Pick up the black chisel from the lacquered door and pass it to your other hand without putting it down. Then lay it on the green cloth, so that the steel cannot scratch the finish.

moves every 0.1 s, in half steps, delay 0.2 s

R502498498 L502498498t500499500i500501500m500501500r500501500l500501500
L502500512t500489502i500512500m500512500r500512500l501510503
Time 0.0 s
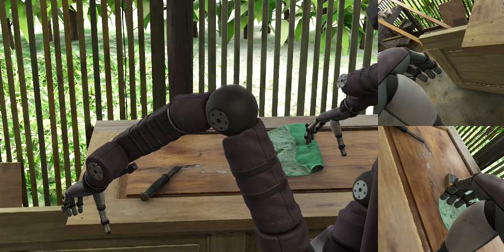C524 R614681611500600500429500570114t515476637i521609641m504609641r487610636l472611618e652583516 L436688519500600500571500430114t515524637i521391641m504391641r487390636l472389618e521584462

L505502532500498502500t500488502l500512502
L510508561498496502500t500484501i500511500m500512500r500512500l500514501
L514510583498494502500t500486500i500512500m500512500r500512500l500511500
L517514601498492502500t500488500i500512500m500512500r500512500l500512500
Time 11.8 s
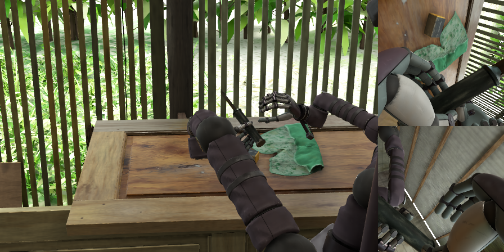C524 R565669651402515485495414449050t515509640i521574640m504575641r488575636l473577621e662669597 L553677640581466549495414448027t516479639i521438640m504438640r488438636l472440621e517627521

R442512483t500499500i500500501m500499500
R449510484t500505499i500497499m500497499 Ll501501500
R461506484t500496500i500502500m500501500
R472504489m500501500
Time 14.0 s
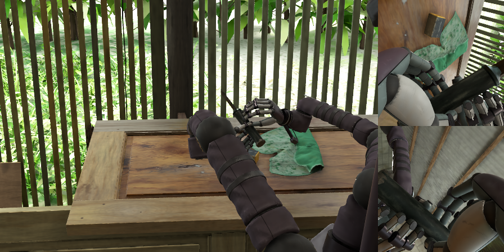C524 R551673647403516483494413451028t515520639i521562640m504563640r487559636l473561621e657672600 L553677640581466548495414448027t516479639i521438640m504438640r488438636l473440621e517627521

Ri499485495m500492497
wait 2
L499498496t498490498i499506498m501503499r500501499l500501500
L497500496t501500500i500501500m500501500r500501500l500501500
L497500494t500502500i500498500m500498500r500498500l500498500
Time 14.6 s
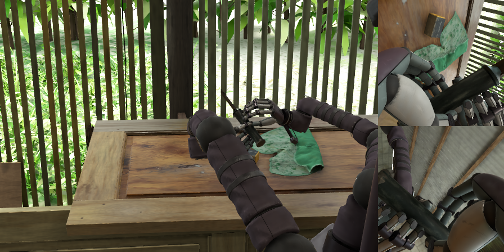C524 R551673647403516483494413451027t515520639i521562640m504562640r487558636l473560621e656672600 L553677640581466549495414448027t516479639i521438640m504438640r488438636l473440621e517627521

L497500494t500503500i500496500m500496500r500495500l500497500
L497498494t499509500i500489500m500491500r500489500l500483500
L495500493t499520500i500478500m500484500r500478500l500474500
R510494500 L488502490t500523500i500474500m500479500r500479501l500470500
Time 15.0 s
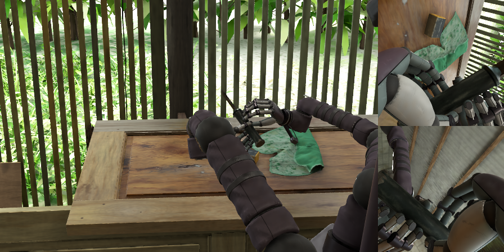C524 R551673647403516483494413451027t516520639i521562640m504562640r487558635l473560621e656672600 L553677640581466548495414448032t516482639i521435640m504436640r488436636l473438621e517627521

R521494507500500498500 L477506486t499519500m500482501r500484501l500480500
R542496519499504494500 L464512478m500486500r500489500l500490499
R556500529498508490500e519480493 L448518470r500493499
R563504536497514480500e533462488 L431524461m500496499
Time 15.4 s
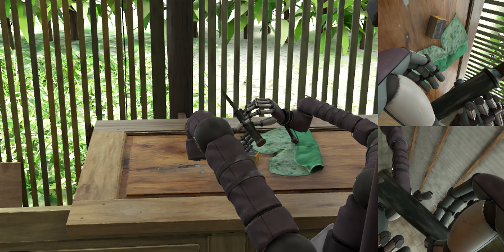C524 R552673648403516483494413451027t516520639i521562640m504562640r487558635l473560621e657672600 L551678639581466549495415448081t515507640i521408641m504413641r488412637l473405621e515627520

R563506538497520472500 L419526455
R560508541496524464500t500525493m501494498 L419528455
R560510543496526462500 L428524459
R558514545494526463500 L446518467
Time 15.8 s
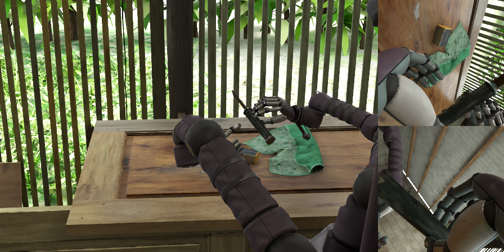C524 R564675656404528491479414454027t516520639i521562640m504562640r487558635l473560621e664664596 L538683633581466549496414448090t515511640i521406640m504406640r488405636l473402620e508629516

R559518549494526463500 L459512474
R559522551496528462500 L477506484
R560526553496528462500
R558528553496528462500e497446492
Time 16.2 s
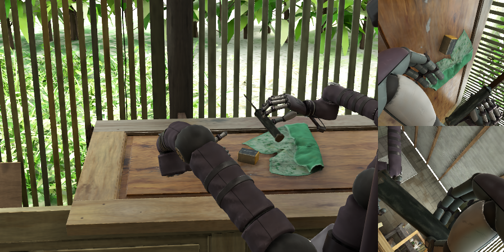C524 R575679665413549504453420462027t515520639i521562641m504562640r487558635l473560621e668654593 L529686628581466549495414448090t515511640i521406640m504406640r488405636l473402620e503630514

R556530555496526462500
R556532557495526460500
R556534557495528460500
R554536558496528462500
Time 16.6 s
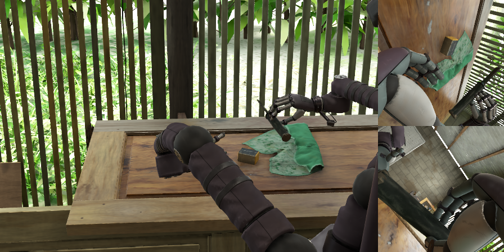C524 R585686676428568515431433474027t515520639i521562641m504562640r487558635l473560621e667645592 L528686627581466548495415448090t515511640i521406640m504406640r488405636l473402620e503630514

R552538556496528462500
R550542554496526462500
R548544555495528460500
R545544551495528460500
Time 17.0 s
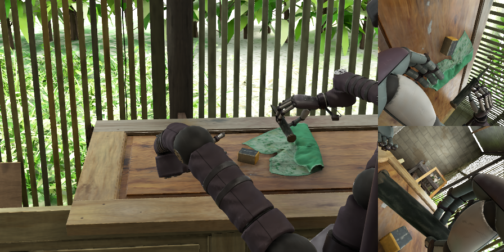C524 R596694686449583523414450489027t515520639i521562641m504562640r487558635l473560621e664641593 L528686627581466549495415448090t515511640i521406640m504406640r488405636l473402620e503630514

R541546550495528460500
R538548546496526462500
R536550545496526462500e461508521
R534556543496526462500e463518520
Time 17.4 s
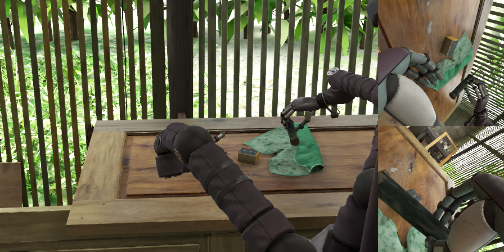C524 R604702695471592526405469503027t515520639i521562641m504562640r487558635l473560621e659639595 L528686627581466549495414448090t515511640i521406640m504406640r488405636l473402620e503630514

R531562541498526462500e465526522
R526568536499520470500e471544523
R521570529499514480500e481560521
R515562518e492562515
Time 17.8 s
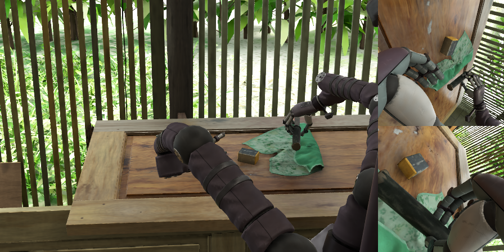C524 R613714704500597525402494521027t515520639i521562641m504562640r487558635l473560621e651643599 L528686627581466549495414448090t515511640i521406640m504406640r488405636l473402620e503630514

R510546509e496550511
R504526501
Rt500524494r501498500 L499498496
hold
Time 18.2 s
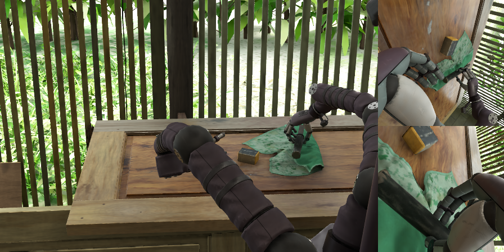C524 R616725708507597525403500525027t516520639i521562641m504562640r487558635l473560621e650651601 L528687627581466549495414448090t515511640i521406640m504406640r488405636l473402620e503630514

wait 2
R499496496
hold
R499498496
R499502496
R499506496
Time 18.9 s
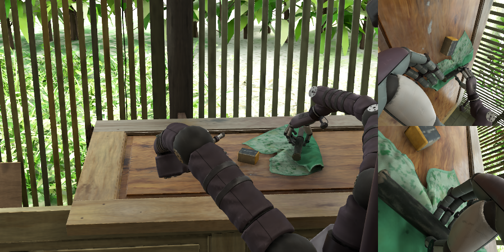C524 R616726708507597525403500525027t515520639i521562641m504562640r488558636l473560621e650652601 L528687627581466548495415448090t515511640i521406640m504406640r488405636l473402620e503630514

R499510496498500500500
R501510496
R499510496
R499510496
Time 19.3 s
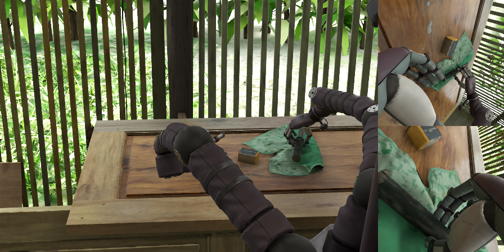C524 R616728708507597524403500525027t515520639i521562641m504562640r488558636l473560621e650653602 L528687627581466548495415448090t515511640i521406640m504406640r488405636l473402620e503630514

R500510498498500500500
R500508498
R500508498
R499510496
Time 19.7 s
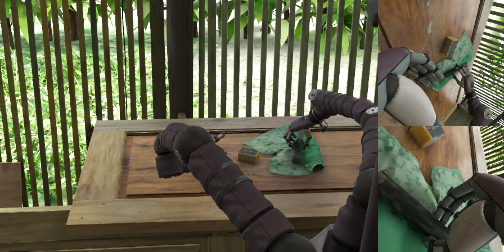C524 R616730708506597524403500525027t515520639i521562641m504562640r488558636l473560621e649654602 L528687627581466548495415448090t515511640i521406640m504406640r488405636l473402620e503630514

R501510496498500500500
R501510496
R499510496
R499498496500500500500
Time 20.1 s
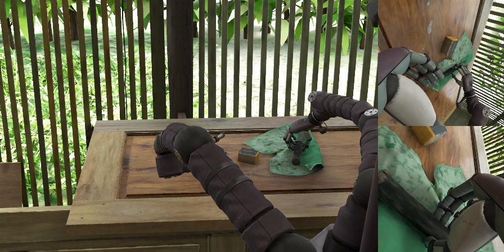C524 R616732708506597523403500525027t515520639i521562641m504562640r488559636l473560621e649656603 L528686627581466548495415448090t515511640i521406640m504406640r488405636l473402620e503630514

Rt502526493i499485495m500492498r500497499l500498500
hold
R501498496
hold
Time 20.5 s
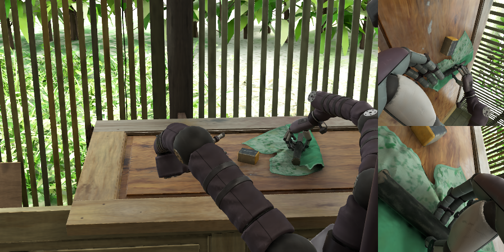C524 R616732708506597523403500525027t515520639i521562641m504562640r488558636l473559621e648657603 L528687627581466548495415448090t515511640i521406640m504406640r488405636l473402620e503630514

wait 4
R499496496t501514497i500491497m500496498r500498499
Rt500501500i500499500m500499500r500499500
R499494496t500498500i500502500m500502500r500502500l500502500
Rt500497500i500504500m500504500r500505500l500505500
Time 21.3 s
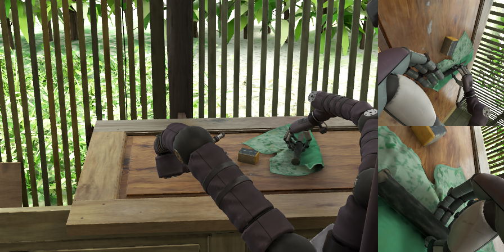C524 R616732708506597523403500525027t516520639i521562641m504562641r487558636l473558621e648657603 L528687627581466549495415448090t515511640i521406640m504406640r488405636l473402620e503630514

R501492496t500492500i500509500m500509500r500511500l501509500
R499488496t499480499i500520499m500516500r500524500l500524500
R499478496t500476500i500527499m500521500r500530500l500527501
R499466492t499481500m500518501l500521500
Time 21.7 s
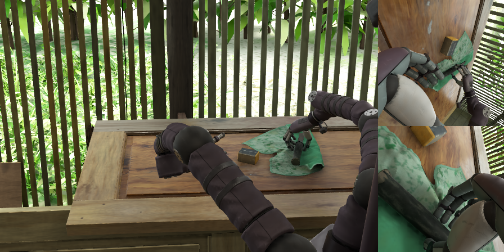C524 R616732708506597522403500525037t516515640i521567641m504567641r487564636l473563621e649656603 L528687627581466548495415448090t515511640i521406640m504406640r488405636l473402620e503630514

R498446488i500510500m500514500r500512500l500512499
R499426482r500504500l499509499
R497404468
R499392456
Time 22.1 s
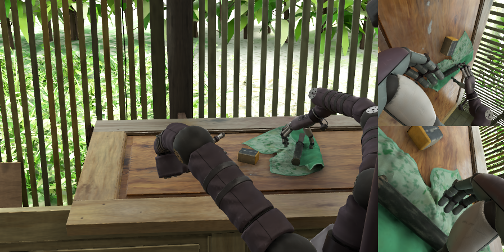C524 R616727707506597522403500525087t515491640i521594640m504591641r487594636l473592621e650653602 L528687627581466548495415448090t515511640i521406640m504406640r488405636l473402620e503630514

R499398443
R499418437498500500500e531416456
R500444439
R500464451
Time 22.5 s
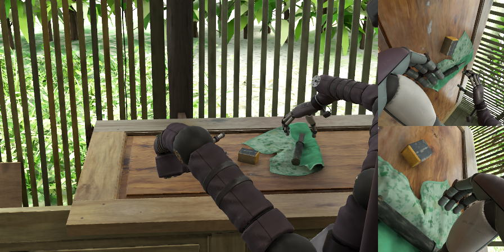C524 R615708700506597523403500525090t515490640i521595641m504594641r487595636l472598621e658635594 L528686627581466548495415448090t515511640i521406640m504406640r488405636l473402620e503630514

R501480467
hold
hold
hold
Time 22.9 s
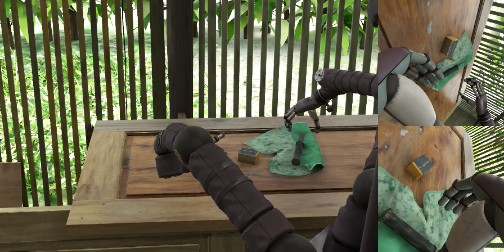C524 R615703692506597522403500525090t515489640i521595641m504594641r487595636l472598621e661628589 L528686627581466548495415448090t515511640i521406640m504406640r488405636l473402620e503630514

hold
hold
hold
hold
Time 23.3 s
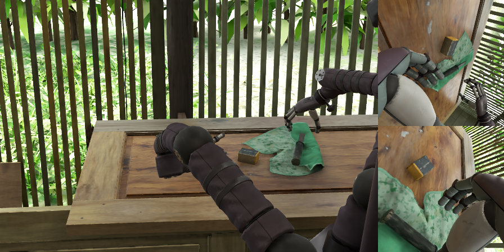C524 R615703692506597522403500525090t515489640i521595641m504594641r487595636l472598621e661628589 L528687627581466548495415448090t515511640i521406640m504406640r488405636l473402620e503630514

hold
hold
hold
hold
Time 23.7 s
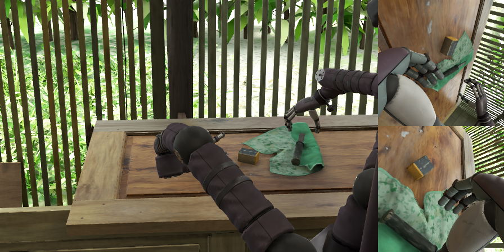C524 R615703692506597522403500525090t515489640i521595641m504594641r487595636l472598621e661628589 L528687627581466548495415448090t515511640i521406640m504406640r488405636l473402620e503630514

done
